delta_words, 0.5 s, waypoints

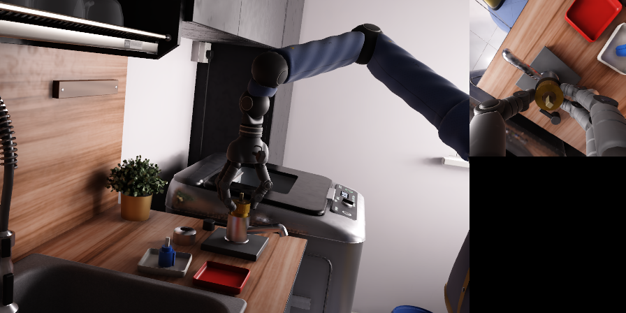R 60 365 1260, -1 100 -1, -94 -1 -34, 40, tips 0 -31 175, 15 31 177, -15 32 177. Camera 490, 2 19 98, 99 -11 0

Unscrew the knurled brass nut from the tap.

R left 1 up 1 away 1 ccw 55 close 15t500532487i500474491m500473491
